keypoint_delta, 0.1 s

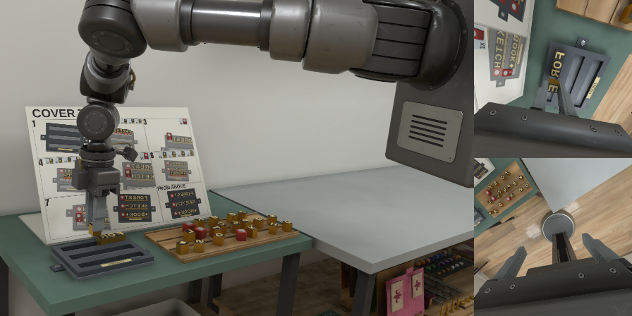R 340 -21 1029, 0 100 0, 93 0 37, 110. L -250 367 954, 0 100 0, 65 0 -76, 20. Camera 430, 2 21 98, 100 -10 0

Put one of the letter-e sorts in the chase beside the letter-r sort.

R500500501 L498515498486501515512500485
